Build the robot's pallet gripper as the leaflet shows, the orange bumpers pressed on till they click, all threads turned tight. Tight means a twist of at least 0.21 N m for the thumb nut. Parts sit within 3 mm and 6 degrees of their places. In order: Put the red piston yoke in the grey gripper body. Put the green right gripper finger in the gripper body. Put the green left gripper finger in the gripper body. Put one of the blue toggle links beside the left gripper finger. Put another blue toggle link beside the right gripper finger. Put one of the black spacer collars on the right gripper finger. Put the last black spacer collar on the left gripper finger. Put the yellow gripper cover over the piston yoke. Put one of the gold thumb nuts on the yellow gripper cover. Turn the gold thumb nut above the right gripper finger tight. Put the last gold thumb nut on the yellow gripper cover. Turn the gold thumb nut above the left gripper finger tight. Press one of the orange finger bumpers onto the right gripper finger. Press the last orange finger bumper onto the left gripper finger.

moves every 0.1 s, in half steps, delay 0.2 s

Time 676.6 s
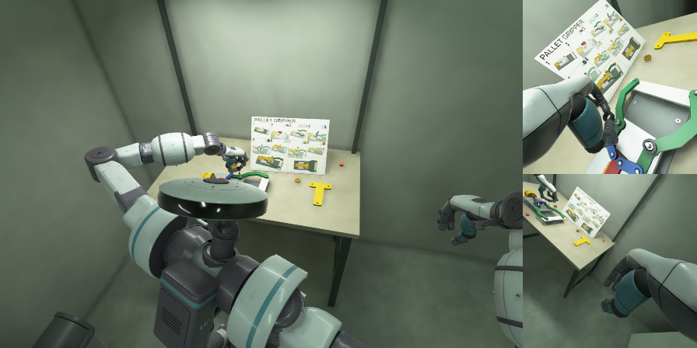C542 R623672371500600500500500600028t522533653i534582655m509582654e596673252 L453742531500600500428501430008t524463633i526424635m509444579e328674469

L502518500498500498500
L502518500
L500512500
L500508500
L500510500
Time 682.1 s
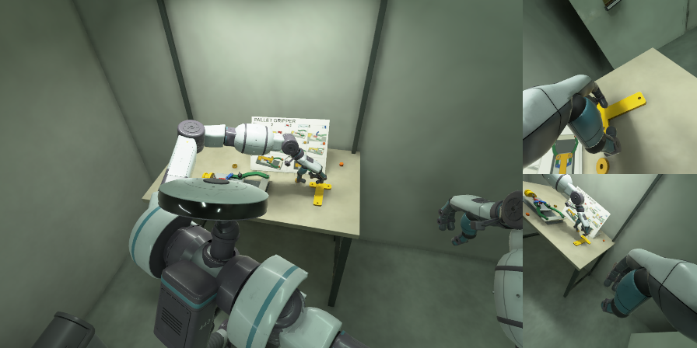C542 R623672371500600500500500600028t522533653i534582655m509582654e596673252 L548752510499600500401500516029t524476633i525408635m509446593e414670503

L522520494500506500500
hold
hold
hold
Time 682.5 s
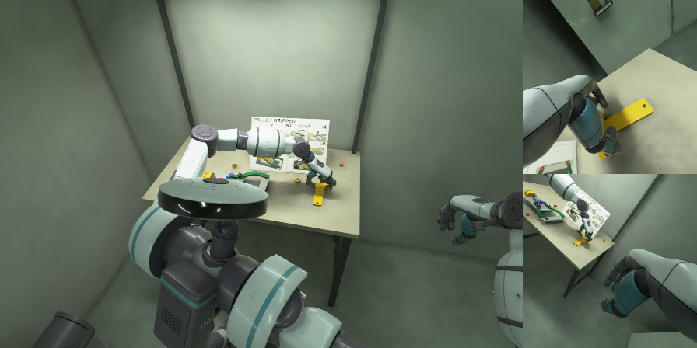C542 R623672371500600500500500600028t522533653i534582655m509582654e596673252 L558757507499600500403499526029t524476633i525408635m509446593e426676502

hold
L500516502t500501502i500499502
L498532504
L498544504t500501501
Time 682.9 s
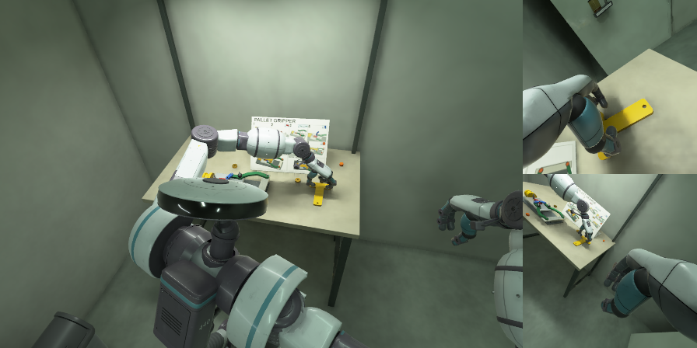C542 R623672371500600500500500600028t522533653i534582655m509582654e596673252 L557757507500600500403500526029t524476633i525408635m509446593e425676502

L500540504
L500534500e504512500
L500524500
L500514500
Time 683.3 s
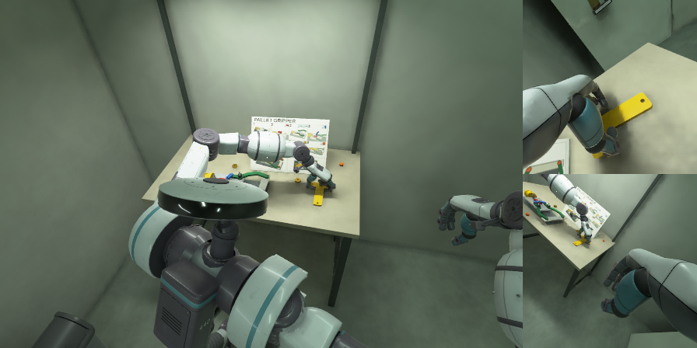C542 R623672371500600500500500600028t522533653i534582655m509582654e596673252 L557764508500600500403500526030t524477635i524407637m509446593e426680502

L500510500
L498510500i499499500
L498510500
Li499499501
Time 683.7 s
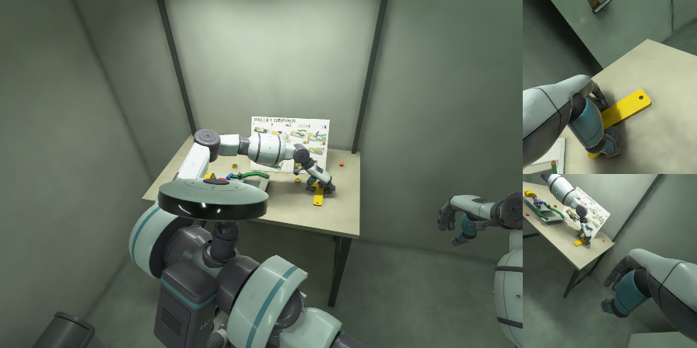C542 R623672370500600500500500600028t522533653i534582655m509582654e596673252 L558767508500600500403500525030t524477635i525407636m509446593e426681502

hold
Li499499502
hold
L498504500i499498502
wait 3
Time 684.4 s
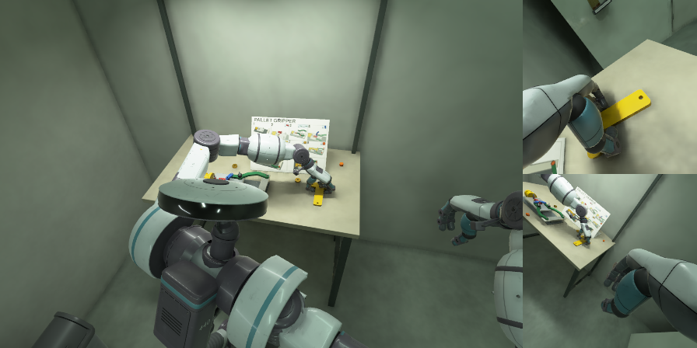C542 R623672371500600500500500600028t522533653i534582655m509582654e596673252 L557767508501600500403501526030t524477635i524407637m509446593e426682502

Lt500497499i500503499
Lt500495499i501505499
hold
Li500504499
Lt500503500i501505500
L500502500t500504500i501505500
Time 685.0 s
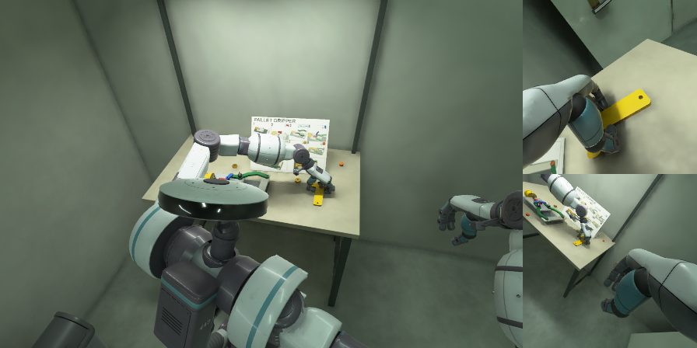C542 R623672371500600500500500600028t522533653i534582655m509582654e596673252 L557767508500600500403500526024t524473634i525411635m509446593e426682502

Lt500498499i500502500
Lt501490497i501506497m500500497
Lt501484495i502511495m500501496
Lt501484495i502513494m500500496
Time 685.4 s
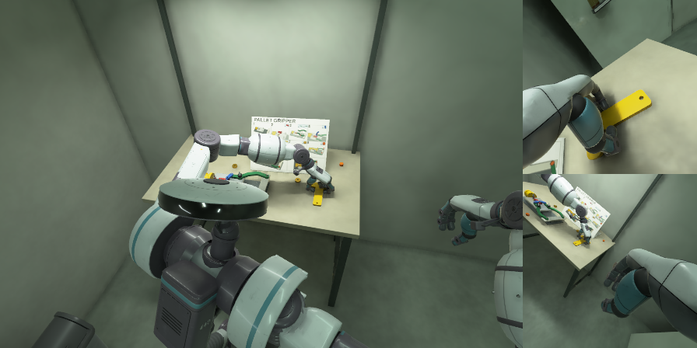C542 R623672371500600500500500600028t522533653i534582655m509582654e596673253 L557767508500600500403500526023t524474634i525415635m509446592e426681502

Lt501484496i502515495m500500496
Lm500500496
Lm500500496
Lm500500496
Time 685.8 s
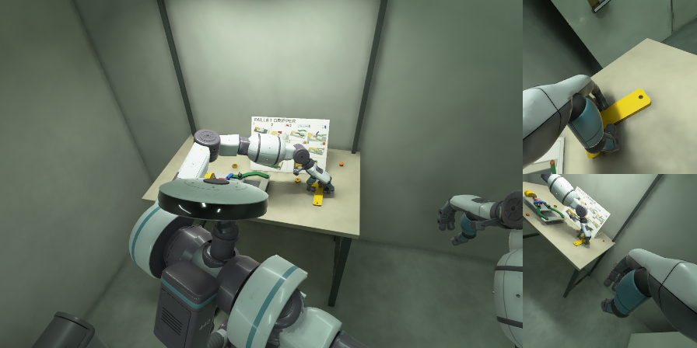C542 R623672371500600500500500600028t522533653i534582655m509582654e596673253 L557767508500600500403500525020t524471633i525415635m509446587e426681502

hold
L500498500m500500496
L500484500
L498466500
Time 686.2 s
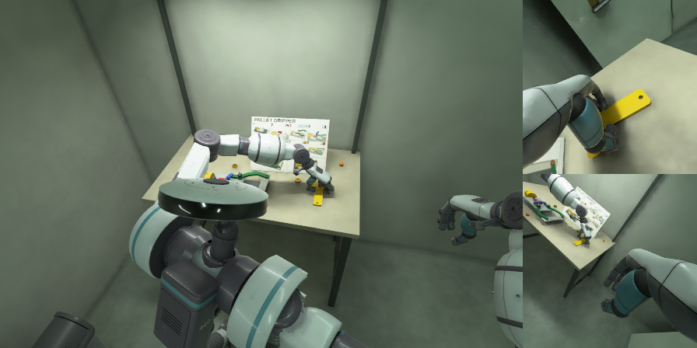C542 R623672371500600500500500600028t522533653i534582655m509582654e596673253 L557767508500600500403500526020t524471634i525415635m509446582e426681502

L486444503500504500500m500498498e480472502
L464434503500512500500e462474503
L434434508500526500500e438484503
L407444510500536500500e428498504
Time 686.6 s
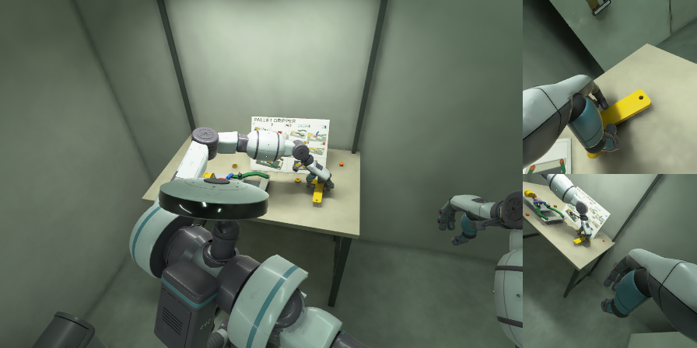C542 R623672371499600500500500600028t522533653i534582655m509582654e596673252 L556760509500600500404500527020t524471634i525415635m509445579e425679503

L389452516498544500500e418504501
L379458517498546500500e420506499
L375464515498550502500e421504495
L373468515498550502500e431502494
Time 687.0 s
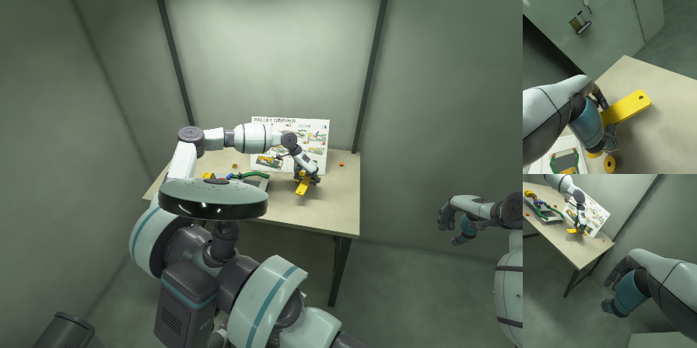C542 R623672371500600500500500600028t522533653i534582655m509582654e596673252 L537749511501600501414500551021t524471634i525415635m509444578e411677503

L373472513498550502500e433500492
L371476515498550504500e435498490
L371478515498552504500e441496489
L371480515498552504500e447494489
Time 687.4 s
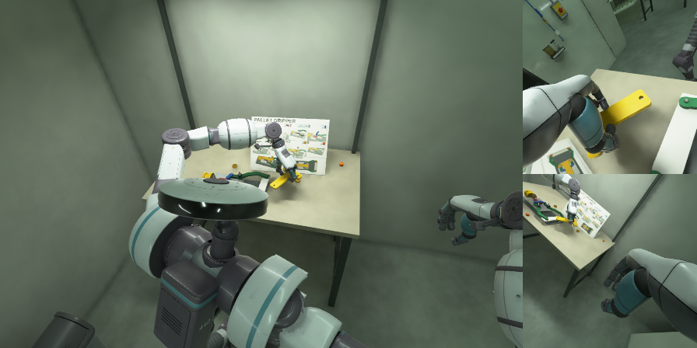C542 R623672371499600500500500600028t522533653i534582655m509582654e596673252 L512743513502600501436500576021t524471634i525415635m509444578e394677502

L371482515498550504500e449494488
L371482515498550504500e449492486
L369488516498552504500e448496484
L371488515498552504500e448494482
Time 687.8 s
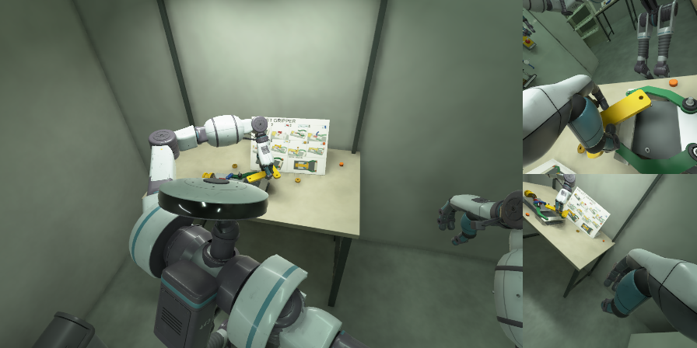C542 R623672371500600500500500600028t522533653i534582655m509582654e596673252 L486739516502600501466500594021t524471634i525415635m509444578e382677499

L373492515498550504500e446494481
L377496513498548504500e448496481
L391500514498544504500e452498480
L407506510500538504500e458500482
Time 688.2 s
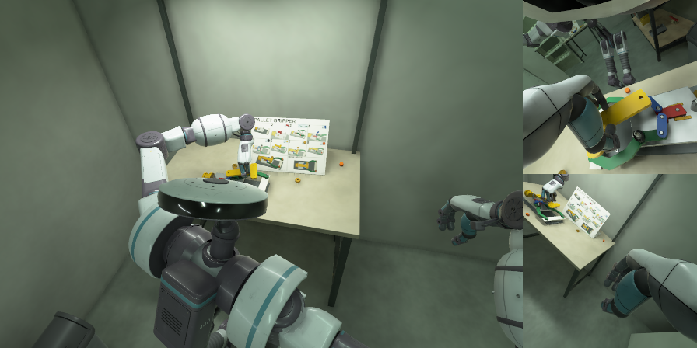C542 R623672371500600500500500600028t522533653i534582655m509582654e596673252 L460737519502600500500500600021t524471634i525415635m509444578e370676495

L428514508500528504500e471504487
L448518507500520504500e479506490
L474514504e496502498
hold
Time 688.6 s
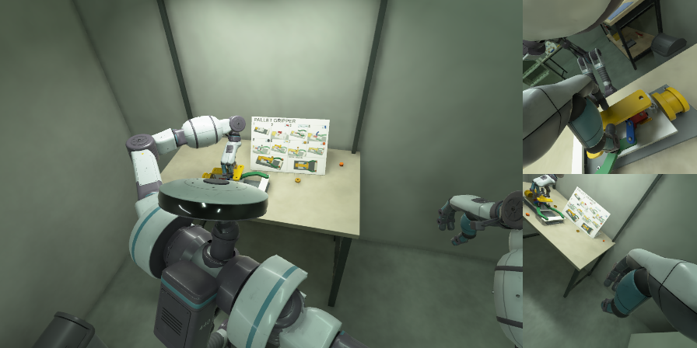C542 R623672371500600500500500600028t522533653i534582655m509582654e596673253 L443739521501600500523500597021t524471634i525415635m509444578e361676491

hold
hold
hold
L500512498502500502500
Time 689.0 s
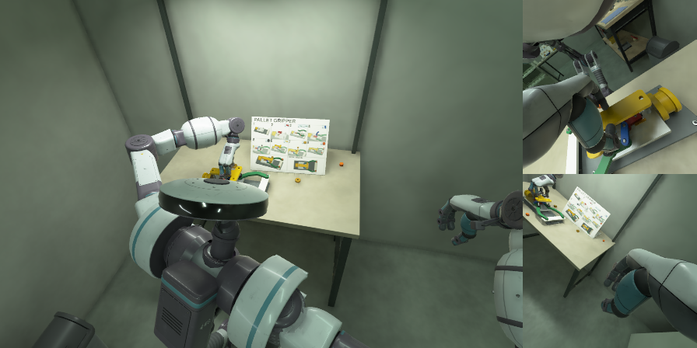C542 R623672371500600500500500600028t522533653i534582655m509582654e596673253 L441740522500600500526500597021t524471634i525415635m509444578e360676491

L500522500504500504500
L500522500
L500510500
L500506498
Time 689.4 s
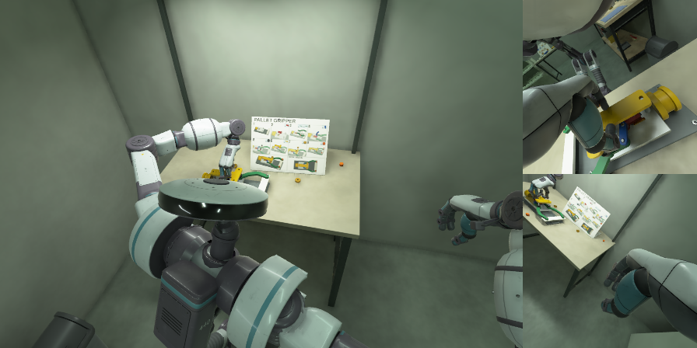C542 R623672371500600500500500600028t522533653i534582655m509582654e596673253 L441743522498600501526499597021t524471634i525415635m509444578e360677491

L500508498
L500512500
L500516500
L500520500
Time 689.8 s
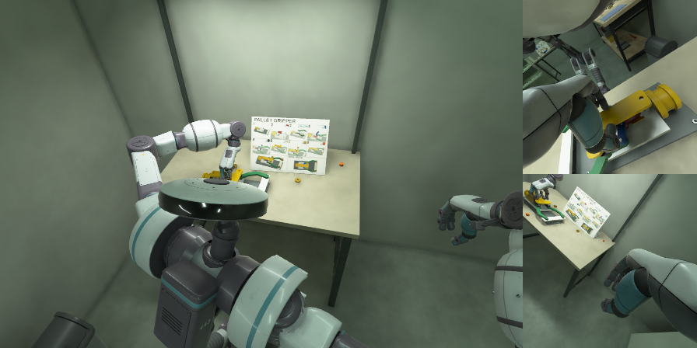C542 R623672371500600500500500600028t522533653i534582655m509582654e596673253 L441745522498600502526499597021t524471634i525415635m509444578e360678491

L500518500
L500510500
hold
hold
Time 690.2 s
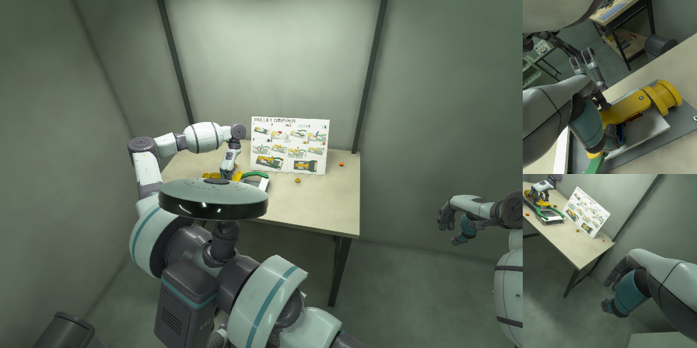C542 R623672371500600500500500600028t522533653i534582655m509582654e596673253 L441749522498600501526499597021t524471634i525415635m509444578e360679491

L500500500t500488496i502512495
Lt500496499i501504499
Lt500501500i500499500
hold
Lt500501500
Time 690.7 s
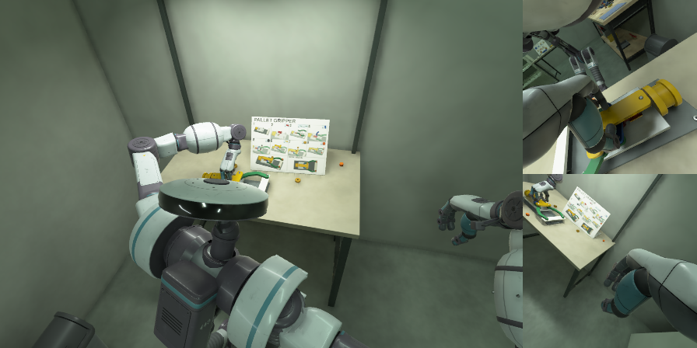C542 R623672371500600500500500600028t522533653i534582655m509582654e596673253 L441749522498600502526499597021t524471634i525415635m509444578e360679491

Lt500501500i500499500
Lt500503500i499497500
Lt500506501i499493500m500501504
Lm500500507
Lt500501499i500497499m500500507
Lm500500508
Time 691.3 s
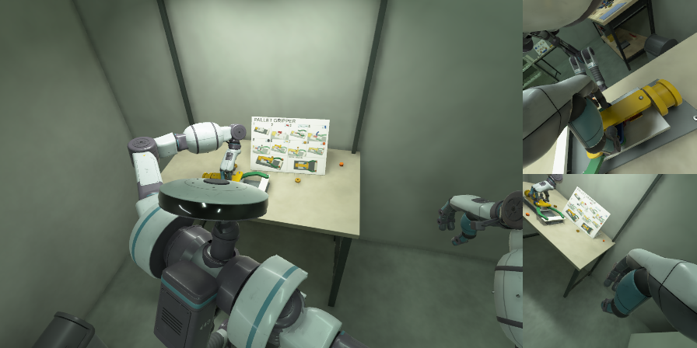C542 R623672371500600500500500600028t522533653i534582655m509582654e596673253 L441749522498600502526499597030t524477635i524408636m509445581e360679491

Li500501500m500501506
Lt500499499m500501506
hold
hold
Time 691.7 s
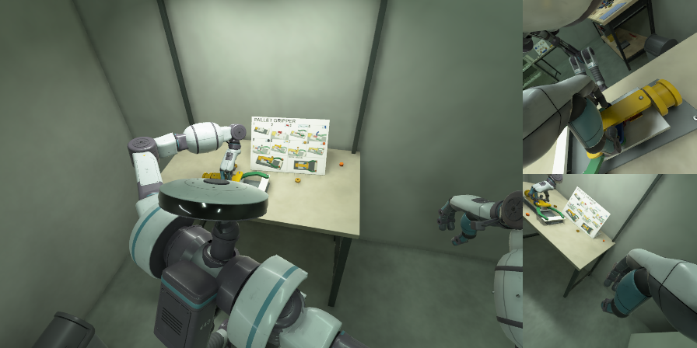C542 R623672371500600500500500600028t522533653i534582655m509582654e596673253 L441749522498600502526499597030t524477634i524407635m509445590e360679491

L500474500
L500448500
L500426500e494474497
L500426498e498470498
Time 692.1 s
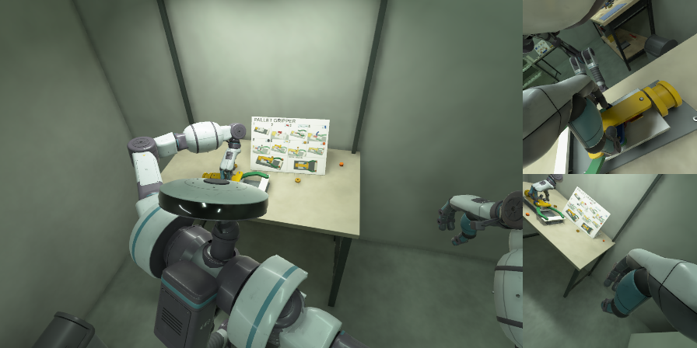C542 R623672371500600500500500600028t522533653i534582655m509582654e596673253 L441746522498600502526499597029t524476633i524407635m509446593e360679491

L502448500e498480498
L502480500
hold
hold
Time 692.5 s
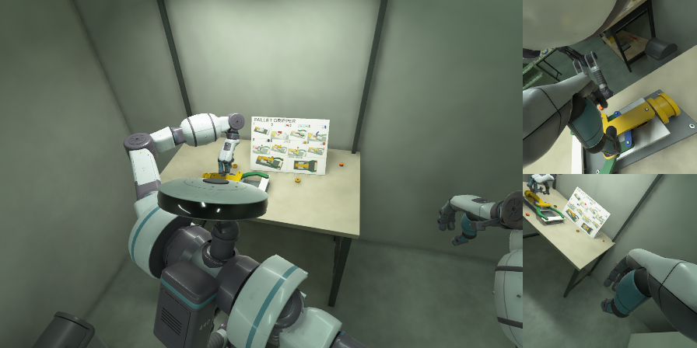C542 R623672370500600500500500600028t522533653i534582655m509582654e596673252 L441734521499600502526498597029t524476633i524408635m509446593e359674491

hold
Lt500500501i500499502m500500501
Lt501506510i500491512m499499514
Lt500518518i502477518m498488538
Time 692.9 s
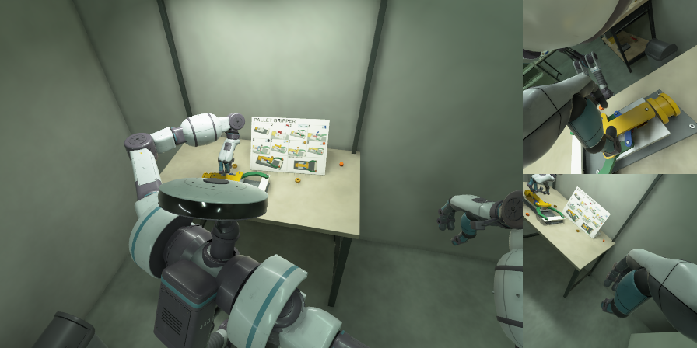C542 R623672371500600500500500600028t522533653i534582655m509582654e596673252 L441734522498600502526499597029t524476633i524407635m509446593e360674491

Lt498530517i506469514m499453555
Lt500529509i508476506m501429544
Lt498517501i507489500m502448521
Lt498507499i504497500m502471502
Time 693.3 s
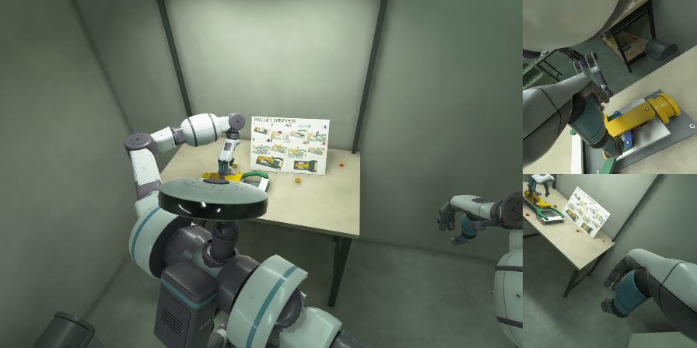C542 R623672371500600500500500600028t522533653i534582655m509582654e596673252 L441735522498600502526499597083t523501653i528377654m507418645e360674491

Lt498503499i502499500m501487499
hold
hold
L518500502500486500500t500496501i500504500m500507500
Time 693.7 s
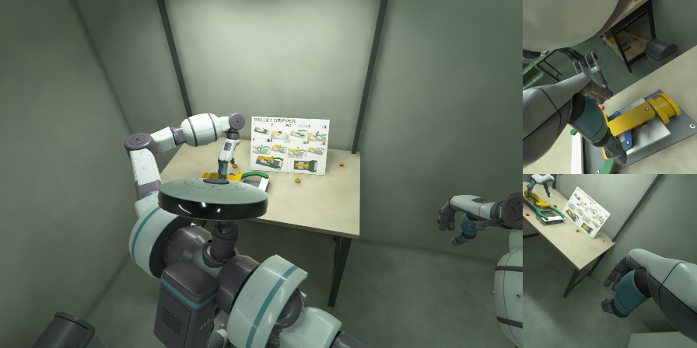C542 R623672371500600500500500600028t522533653i534582655m509582654e596673252 L441734522498600502526499597119t522513652i534371654m509372654e360674491

L541498504500472500500t500492501i500507500m500511500
L565500506500458500500t500490501i500509500m500512500
L579500507500450498500t500490500i500507499m500511500
L593502508500438498500t500490500i500507499m500510500e531498513
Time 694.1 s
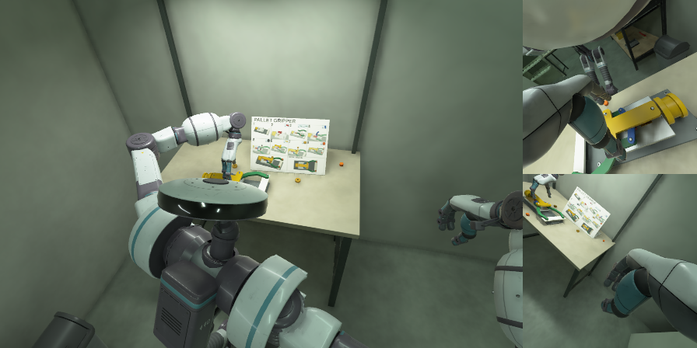C542 R623672371500600500500500600028t522533653i534582655m509582654e596673252 L446734522498600501514499599108t522507653i533379656m509379654e361675492

L603500509500432498500t500489500i500509500m500511500e529496511
L609502508502428496500t500489500i500510500m500511500e525498510
L611504508502426496500t500489500i500510500m500511500e521504508
L611504508502424496500t500489500i500510500m500511500e521502508
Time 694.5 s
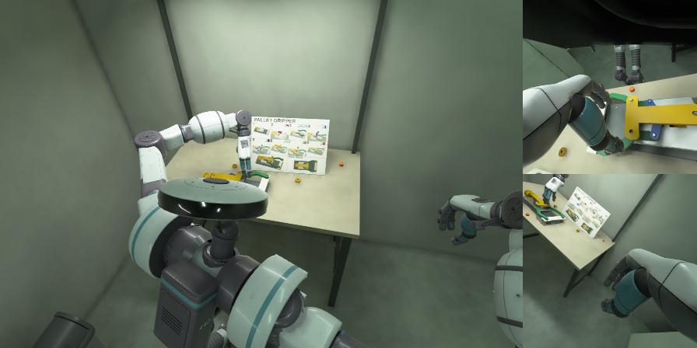C542 R623672371500600500500500600028t522533653i534582655m509582654e596673252 L465734524497600500471499596082t522494653i533390655m509392654e369674495

L611506508502424496500t500490500i500511500m500511500e519498506
L613508508502426496500t500491500i500511500m500505500e516498505
L613510508503426494500t500491500i500506500m500505500e521494506
L613516508503426494500t500498500i500505500m500504500e525492508
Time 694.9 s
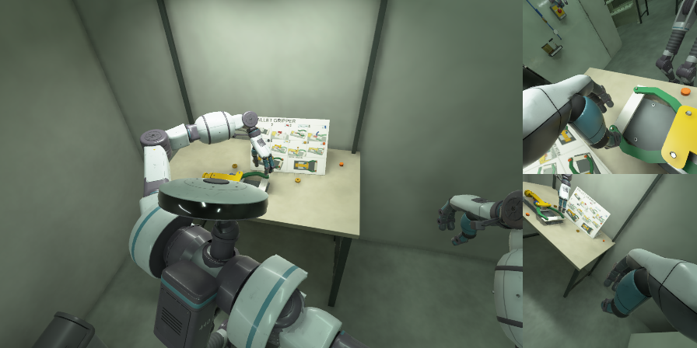C542 R623672371500600500500500600028t522533653i534582655m509582654e596673252 L487736526497600499427498569055t522481653i533403655m509406654e374675497

L611516510504426496500t500497500i500504500m500503500e533484509
L609524508504426496500i500502500e541484510
L609526508504428496500t500489498i500505499m500505499e553476511
L597536503504436496500t500498500i500501500m500501500e559474511
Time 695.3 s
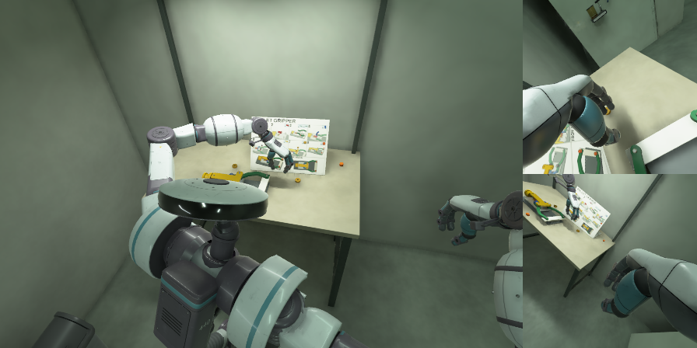C542 R623672371500600500500500600028t522533653i534582655m509582654e596673253 L509739527497600499403498524045t522476653i533410655m509410654e381673499

L583542503504446496500m500499500e559476509
L556546503504462496500e545488506
L534546503504478498500i500499500e535500505
L512532503504490498500e516502503
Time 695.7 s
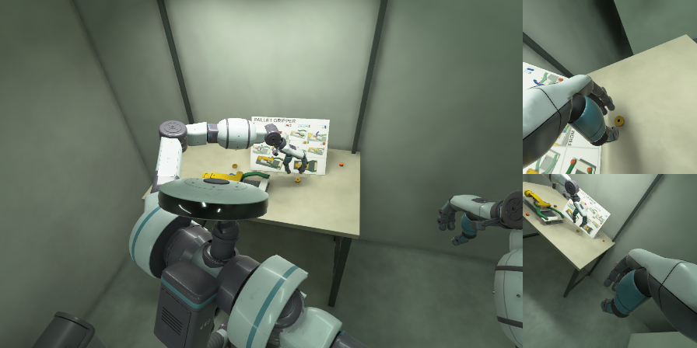C542 R623672371500600500500500600028t522533653i534582655m509582654e596673252 L528746529499600499402499482040t522472653i533412655m509411654e394668501

Le502498500
hold
L500500498
hold
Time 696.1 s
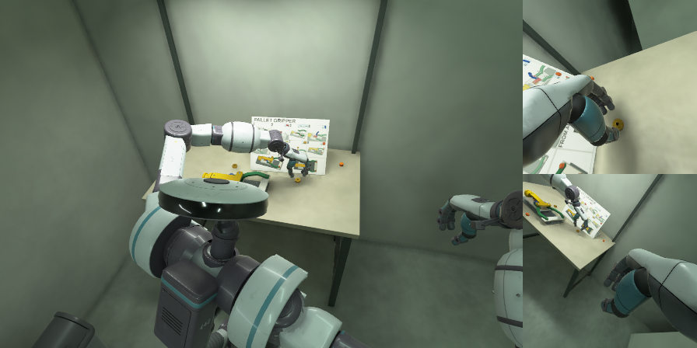C542 R623672371500600500500500600028t522533653i534582655m509582654e596673253 L531751529500600500403500475041t522473653i534411655m509411654e398667502

hold
L500516502
L498532502
L498544500
